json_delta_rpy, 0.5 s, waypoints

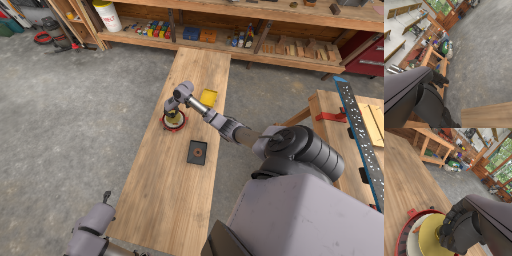R 539 -340 96, -1 -1 -100, 64 77 -1, 20, tips 15 30 124, 22 65 125, 5 65 125, -12 41 58, -27 39 52. L 450 295 159, -10 21 -97, -69 -72 -8, 96, tips 15 12 123, 26 -105 124, 5 -106 125, -16 -106 122, -40 -102 103. Base. Camera 193 -50 831, 23 -34 -91, -83 -55 0

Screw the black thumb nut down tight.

{"right": {"position": {"x": 1.5, "y": 0.4, "z": 0.0}, "rotation": {"roll": 0.3, "pitch": -0.6, "yaw": -63.7}, "grip": 0.05, "thumb": {"thumb_x": 2.9, "thumb_y": 21.9, "thumb_z": -7.0}, "index": {"index_x": -1.0, "index_y": -11.9, "index_z": -3.1}, "middle": {"middle_x": 0.0, "middle_y": -10.8, "middle_z": -4.0}, "ring": {"ring_x": 0.0, "ring_y": 0.8, "ring_z": -1.6}, "little": {"little_x": -0.1, "little_y": 1.4, "little_z": -1.6}}, "left": {"position": {"x": 0.9, "y": 0.4, "z": 0.1}, "rotation": {"roll": 0.1, "pitch": -0.1, "yaw": 0.0}, "thumb": {"thumb_x": 0.0, "thumb_y": -0.1, "thumb_z": 0.0}}}
